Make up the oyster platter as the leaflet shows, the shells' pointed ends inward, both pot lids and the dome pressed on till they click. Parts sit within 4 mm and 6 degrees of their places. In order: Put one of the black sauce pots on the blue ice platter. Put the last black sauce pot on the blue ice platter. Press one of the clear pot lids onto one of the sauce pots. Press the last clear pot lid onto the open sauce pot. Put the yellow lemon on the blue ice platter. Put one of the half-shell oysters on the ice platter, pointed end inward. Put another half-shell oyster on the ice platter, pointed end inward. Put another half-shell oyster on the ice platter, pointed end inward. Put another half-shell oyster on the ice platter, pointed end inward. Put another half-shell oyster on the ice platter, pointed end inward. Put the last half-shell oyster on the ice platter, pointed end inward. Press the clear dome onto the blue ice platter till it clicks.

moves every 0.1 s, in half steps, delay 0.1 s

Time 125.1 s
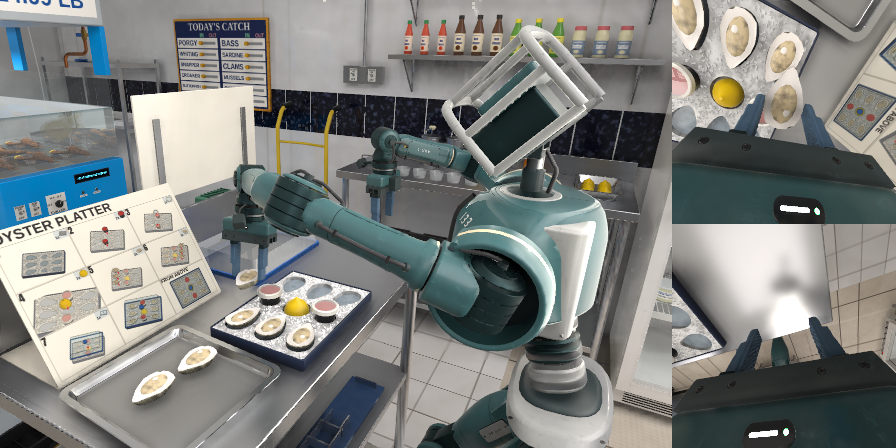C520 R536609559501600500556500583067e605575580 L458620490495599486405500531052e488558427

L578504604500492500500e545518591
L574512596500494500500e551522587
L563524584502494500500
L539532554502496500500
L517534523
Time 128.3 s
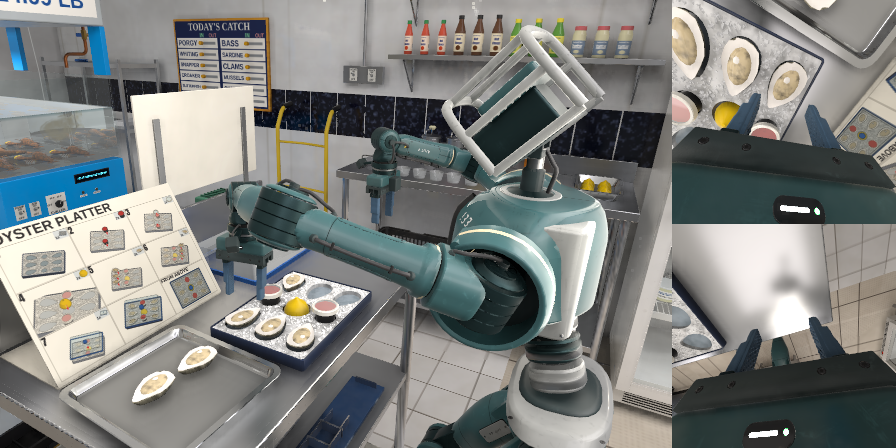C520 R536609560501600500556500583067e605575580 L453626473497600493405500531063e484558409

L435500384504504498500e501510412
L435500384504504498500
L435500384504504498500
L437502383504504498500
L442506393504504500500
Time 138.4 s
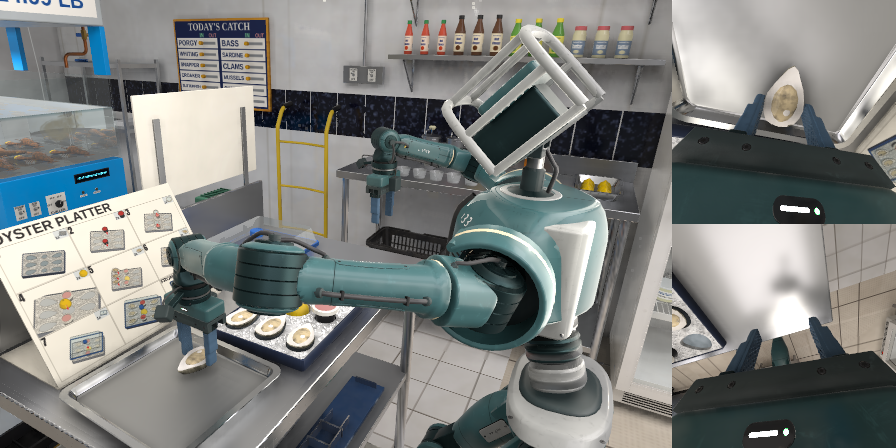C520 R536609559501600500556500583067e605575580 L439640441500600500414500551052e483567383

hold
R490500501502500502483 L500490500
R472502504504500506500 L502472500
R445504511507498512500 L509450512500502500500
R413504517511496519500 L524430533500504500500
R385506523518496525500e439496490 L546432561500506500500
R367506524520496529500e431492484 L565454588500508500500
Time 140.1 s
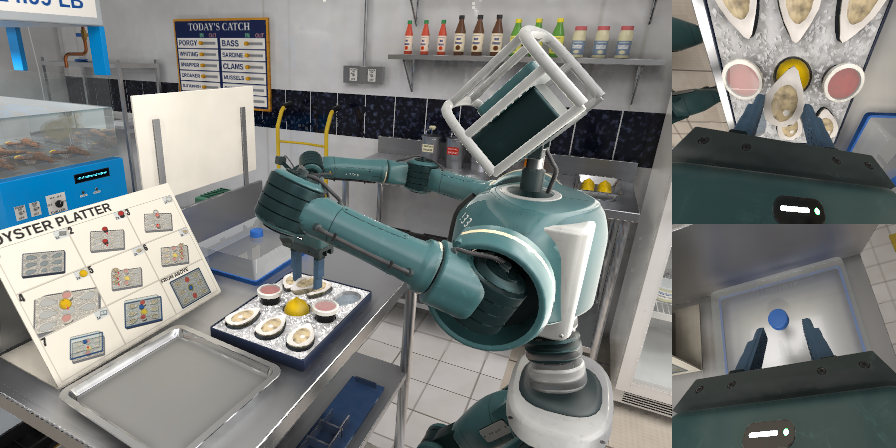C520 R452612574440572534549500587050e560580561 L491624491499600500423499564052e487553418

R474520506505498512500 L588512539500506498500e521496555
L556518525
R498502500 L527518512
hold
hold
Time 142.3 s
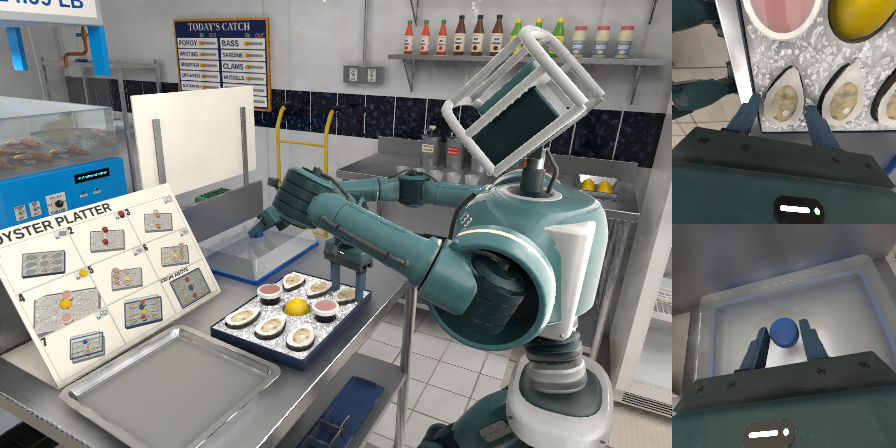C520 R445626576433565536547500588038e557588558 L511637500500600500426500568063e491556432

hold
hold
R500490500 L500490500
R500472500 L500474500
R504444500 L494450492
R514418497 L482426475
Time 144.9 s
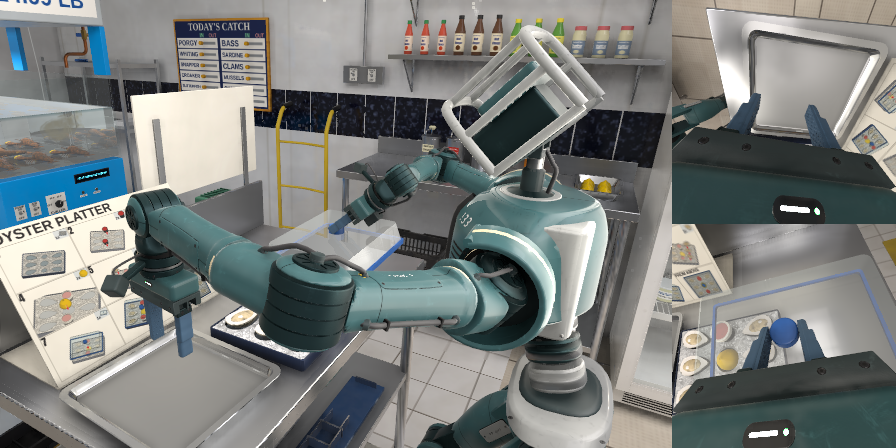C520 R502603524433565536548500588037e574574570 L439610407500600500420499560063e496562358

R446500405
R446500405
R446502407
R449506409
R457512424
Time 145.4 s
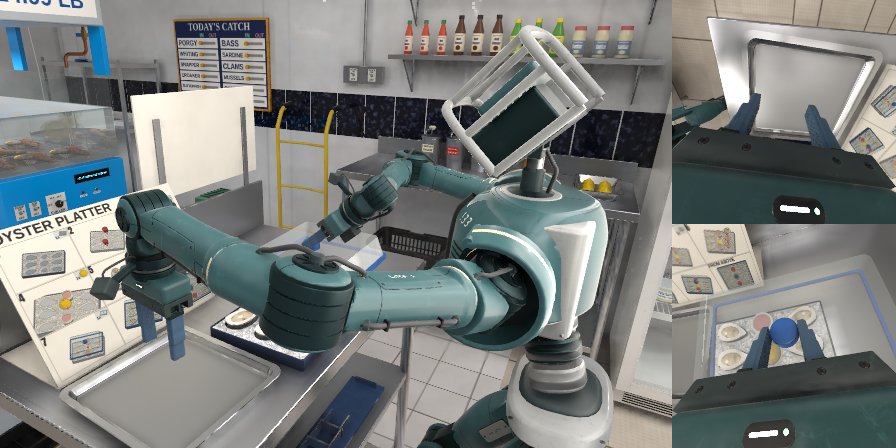C520 R488604498433565536548500588037e550571549 L437610405500600500420500560063e496562358

R473518450 L500500500
R486518475
hold
hold
hold
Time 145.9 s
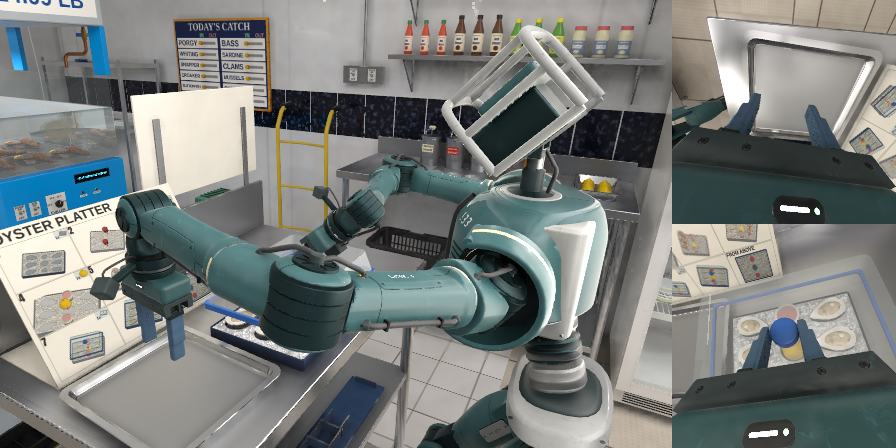C520 R481607486433565536547500588037e542572538 L437610405500600500420499560063e496562358

R500514500
R502530500
R502548500
R502558500
R502556500e498532500
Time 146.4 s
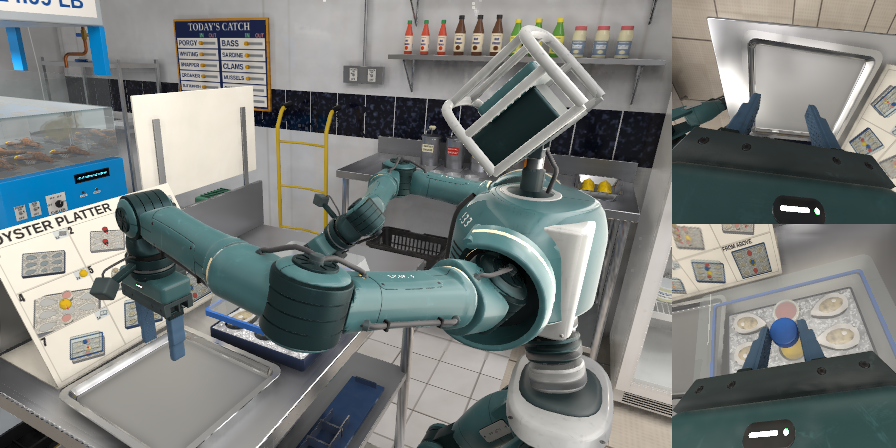C520 R481613486433565536547500588037e542575538 L437610405500600501420499560063e496562358

R502544500e498530498
R500532500
R502524500
hold
hold
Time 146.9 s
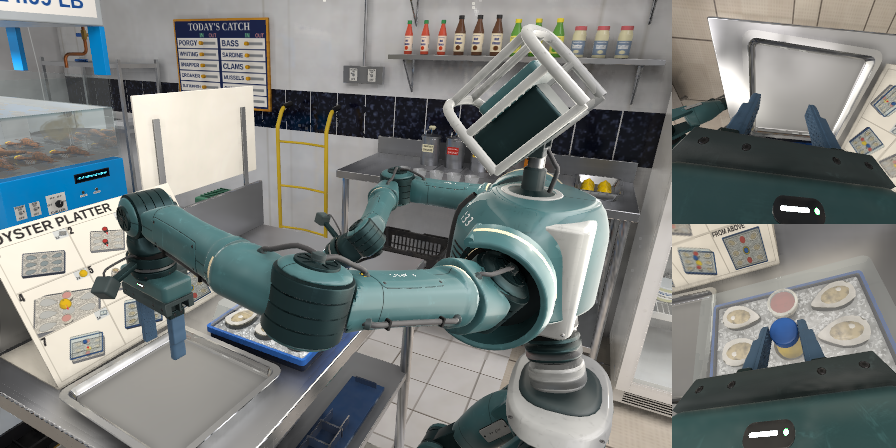C520 R481621487432563537547500588037e542580538 L438610405499600501420499560063e496561358

hold
R500524500
R500522500
R500514500
R500506500498500494515
R500504500
hold
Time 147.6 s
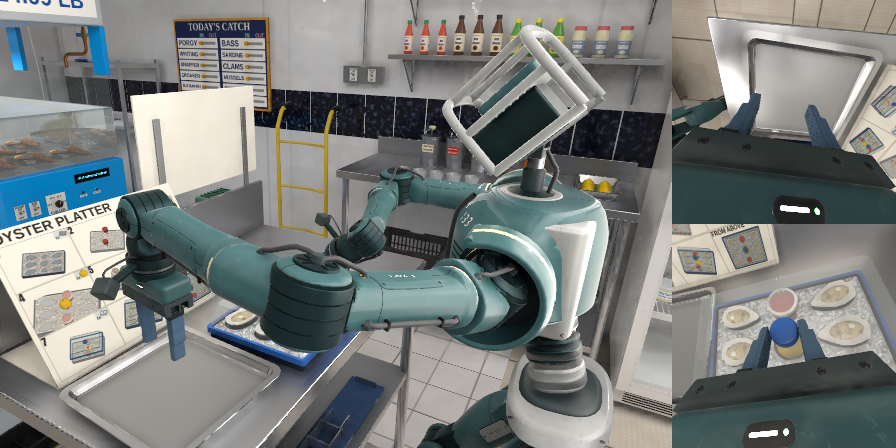C520 R481622486432564536547500588042e542581538 L438610405500600501420499560063e496562358

hold
R500496500
R500482500
R500464504
R511440515
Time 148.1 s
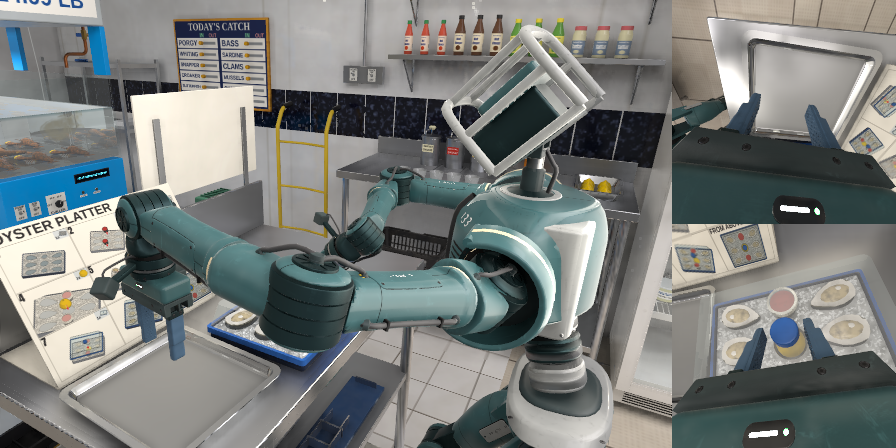C520 R481620487433565536547500588052e542580538 L437610405500600501420499560063e496562358

R524422533
R546430561e546446561
R565452586e569452584
R576474602
R578488606
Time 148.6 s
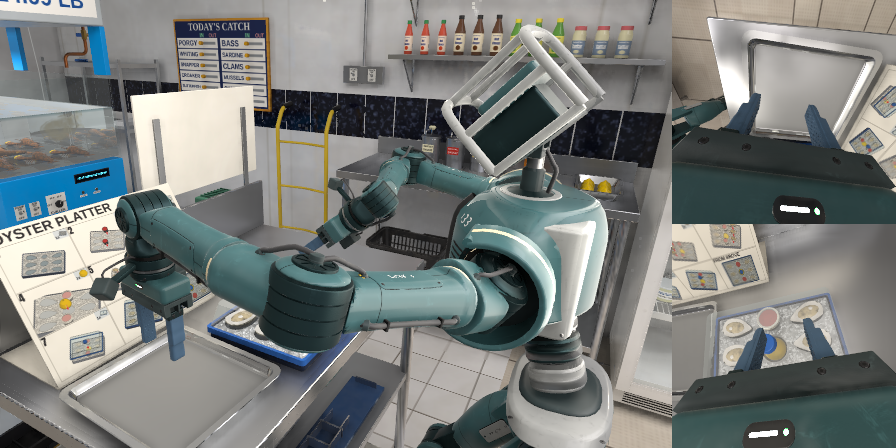C520 R491604499433565536547500588052e552568550 L437610405500600501420499560063e496562358

R574494600
R567496586
R550498563
R530498540
R513500519
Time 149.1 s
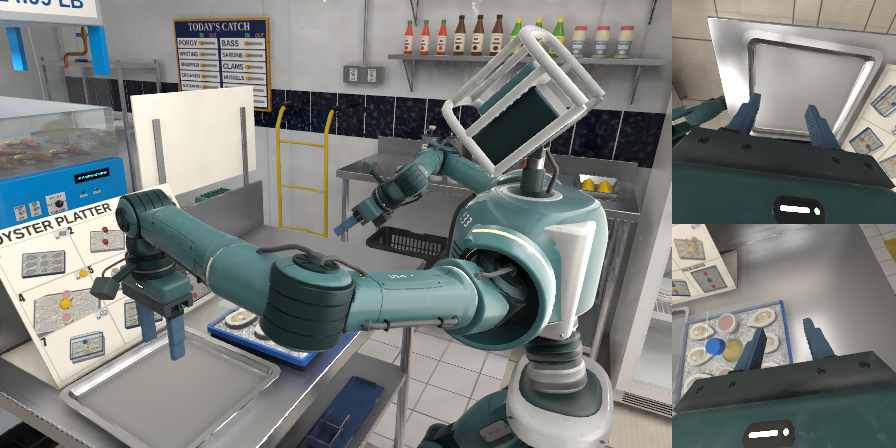C520 R509602522433565536547500588052e577569571 L438610405500600501420499560063e496562358

hold
hold
hold
R500500500
hold
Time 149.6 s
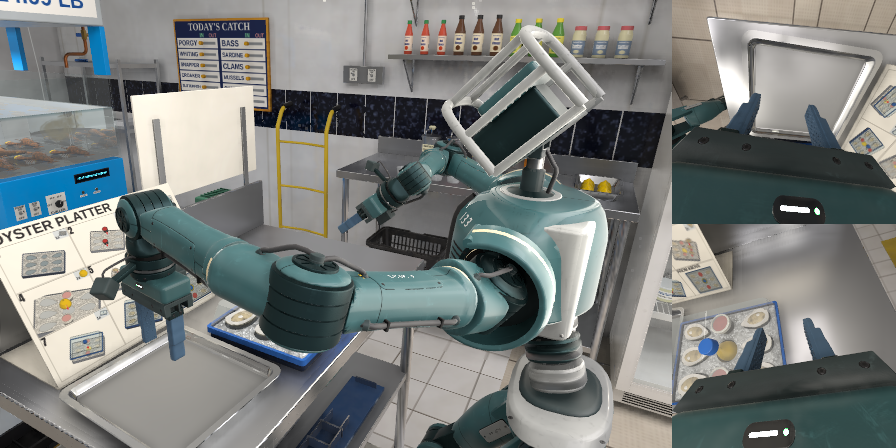C520 R510602525433565536547500588052e580569573 L437610405500600501420499560063e496562358

hold
hold
hold
hold
hold
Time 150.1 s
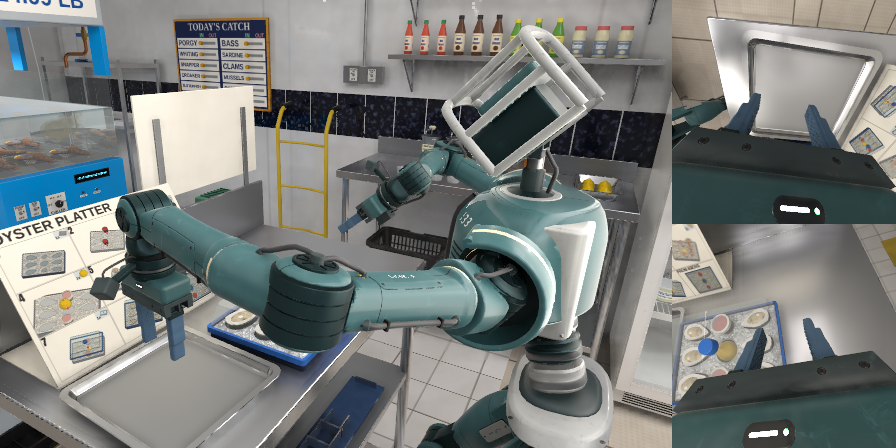C520 R510602525433565536547500588052e580569573 L437610405500600501420499560063e496562358

done
